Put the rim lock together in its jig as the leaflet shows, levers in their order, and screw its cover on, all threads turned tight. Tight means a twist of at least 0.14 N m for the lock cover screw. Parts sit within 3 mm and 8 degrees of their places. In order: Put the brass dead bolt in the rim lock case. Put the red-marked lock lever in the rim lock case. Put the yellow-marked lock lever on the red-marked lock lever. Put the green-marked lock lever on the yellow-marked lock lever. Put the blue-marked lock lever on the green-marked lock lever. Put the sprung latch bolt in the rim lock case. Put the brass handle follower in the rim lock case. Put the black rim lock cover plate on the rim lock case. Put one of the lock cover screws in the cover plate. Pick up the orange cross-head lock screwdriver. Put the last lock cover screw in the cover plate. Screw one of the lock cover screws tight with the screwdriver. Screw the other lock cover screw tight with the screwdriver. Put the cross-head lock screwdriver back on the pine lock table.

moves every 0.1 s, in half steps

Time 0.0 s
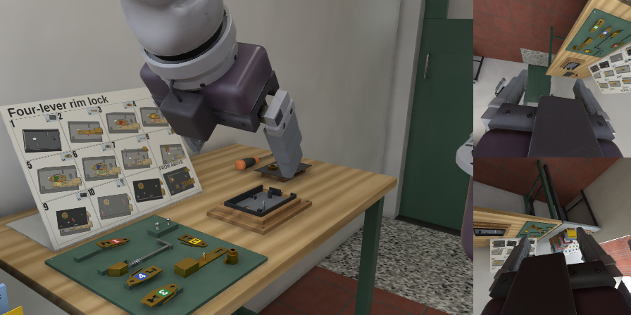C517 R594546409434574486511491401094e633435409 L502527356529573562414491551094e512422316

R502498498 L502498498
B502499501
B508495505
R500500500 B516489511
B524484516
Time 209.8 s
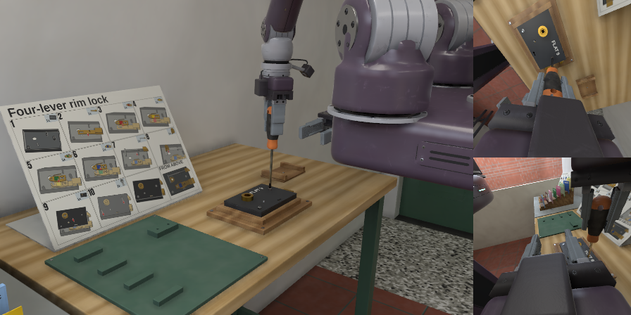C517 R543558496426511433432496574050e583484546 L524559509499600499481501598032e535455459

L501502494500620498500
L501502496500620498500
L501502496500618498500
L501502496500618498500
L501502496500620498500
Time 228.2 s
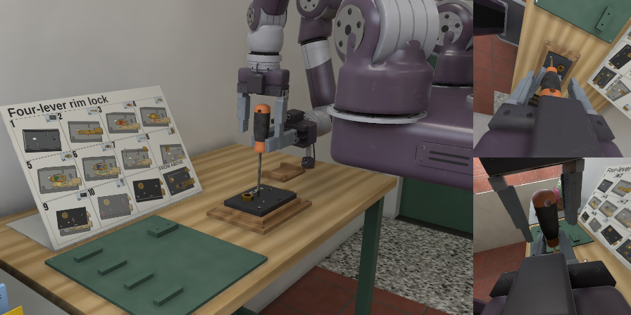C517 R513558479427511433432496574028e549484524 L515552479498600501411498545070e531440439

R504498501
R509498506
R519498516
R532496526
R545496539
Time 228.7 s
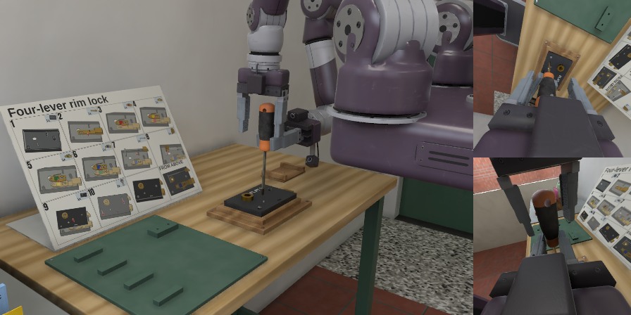C517 R517558482426511433433496574028e553484528 L514552479498600501411498545070e531440439

R558496550
R568498560
R577498568
R557498576509506498500 L500498498
R512500584523516494500
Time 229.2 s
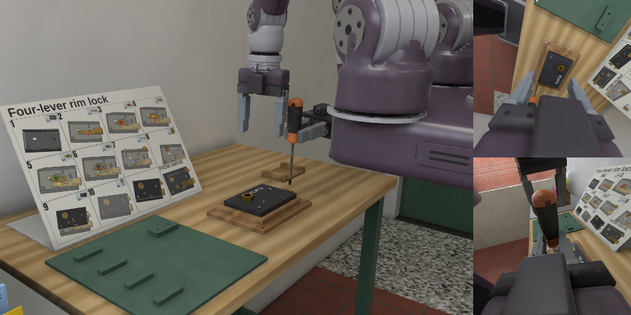C517 R534558499425513435434495575028e575482543 L515552480498600501411498545070e531440439

R474504593536524491500
R453504599545530488500
R451504607547532489500 L497498493
R458506614549532489500 L494500491
R465506618549530487500 L485500485504500503500
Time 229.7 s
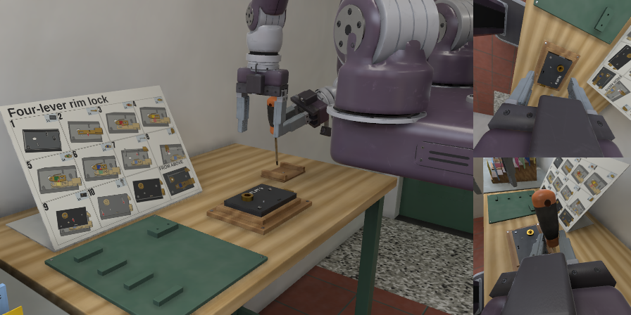C517 R524560527415540466453469583028e577469539 L514552479498600501411498545070e531440439

R471508619548530485500 L474502475506500503500
R477510618548528485500 L463502460507500503500
R483514619548528483500 L451504448509500506500
R489516620547528480500 L445506436511500508500
R497518620547528478500 L443506426510500510500
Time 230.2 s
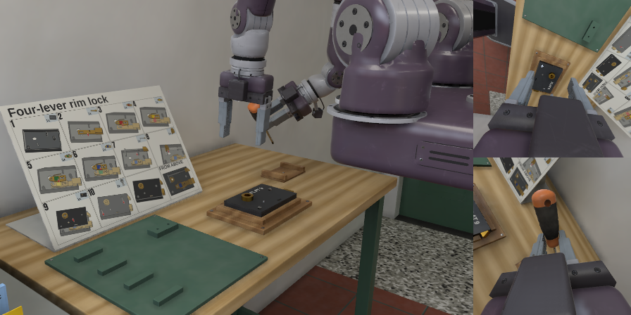C517 R518563559419558508466442574028e575464536 L503554468494599509411491545070e526438432

R506520619545526476500 L444506420508500514500
R510522618544526472500 L448506413507498516500
R514526617543526466500 L452506411505498515500
R521532614542526461500e469536504 L458506412503500515500
R518544597531520455500e464542509 L464506420501500515500
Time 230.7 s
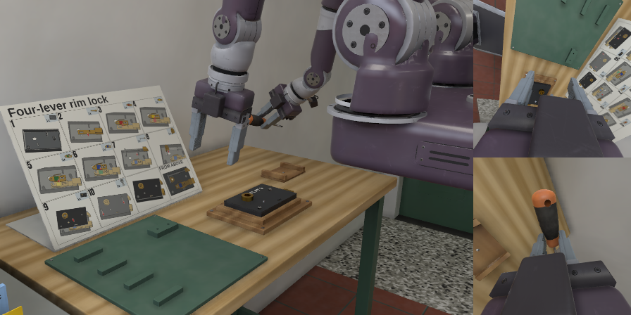C517 R521570591442566549462426555028e570470536 L489556447481597515413477543070e521437420

R509560571516512448500 L472504434500500512500
R493570527495498450500 L480500447498498510500
R476572479474486456500 L487496463
R473564452463480460500 L494498478499500504500
R476546444464478465500 L496498491
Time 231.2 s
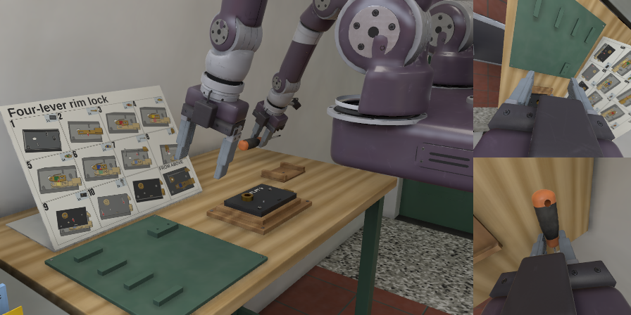C517 R519589596472588539432453557028e560485537 L485557436474595515415470543070e525439412

R483532452470480474500
R487526463477486483500
R492524476485492491500
R498520489
R501514496
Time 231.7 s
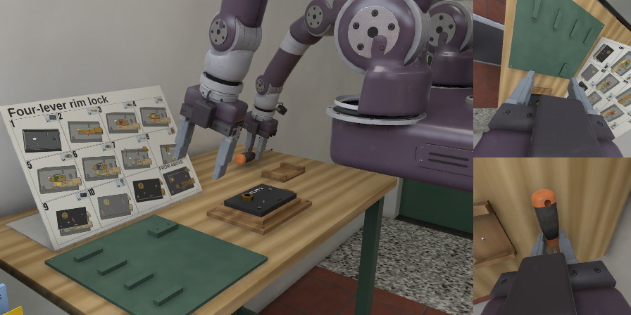C517 R515597588483596520421474555028e556494536 L484557435474595515415470543070e525439411

hold
hold
hold
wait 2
R504496501
hold
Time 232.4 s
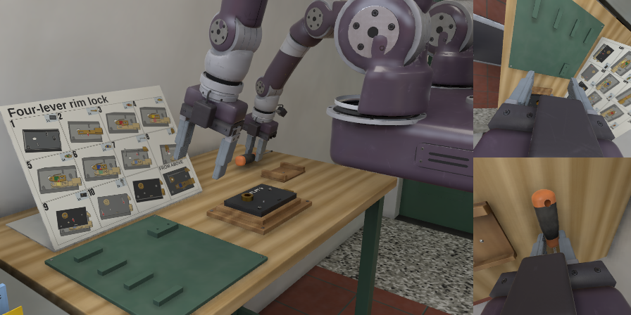C517 R515597588483596521421474555028e556494536 L484557435474595515415470543070e525439411

R502498498
hold
hold
hold
R500502498
R500506498
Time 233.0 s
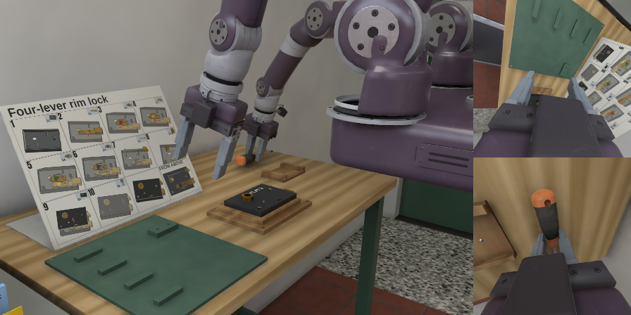C517 R515598588483596521421474555028e556495536 L484557435474595515415470543070e525439411

R500508498
R500506498
R502504498
R502502498
hold
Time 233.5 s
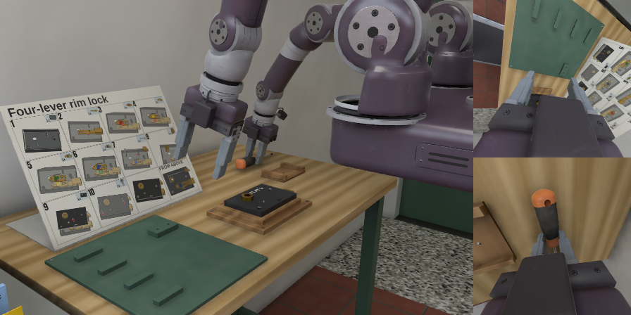C517 R515600588483596521421474555028e556497536 L484557435474595515415470543070e525439411

hold
R500498498500500502516
hold
hold
hold
hold
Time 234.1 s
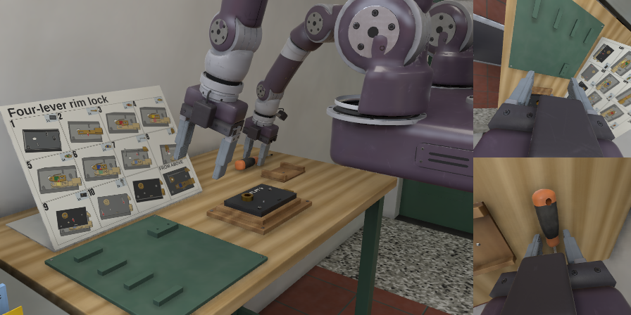C517 R515600588482596520421473555044e556497536 L484557435474595515415470543070e525439411

R502484498
R502466498
R503438494
R509418487
R522412470
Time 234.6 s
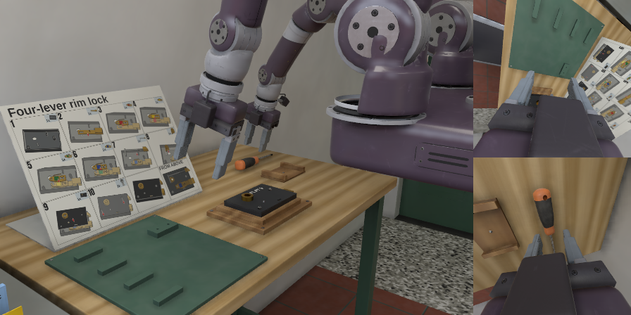C517 R517587587482596521421473555044e557485535 L484557435474595515415470543070e525439411

R538420450500500498500
R543434445
R540450449
R530468463
R517482477
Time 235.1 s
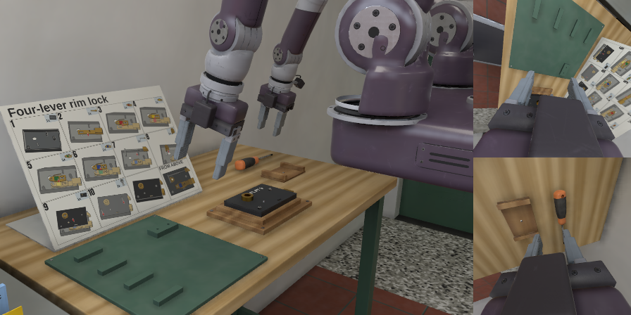C517 R526573575482596521421473555044e562464529 L484557435474595515415470543070e525439411

R508492489
hold
hold
hold
hold
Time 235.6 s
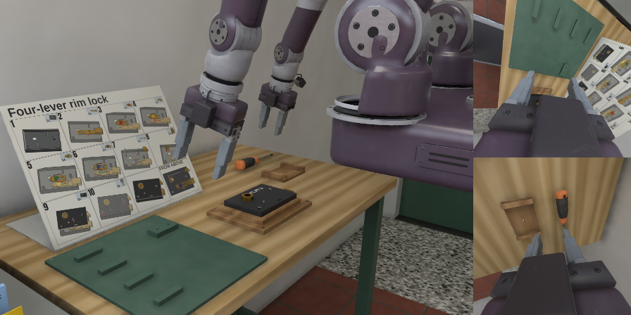C517 R526573574482596521421474555044e562462529 L484557435474595515415470543070e525439411

hold
hold
hold
hold
hold
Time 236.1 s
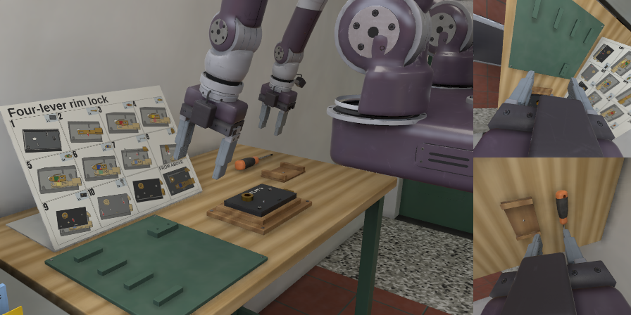C517 R526573574482596521421474555044e562462529 L484557435474595515415470543070e525439411

done
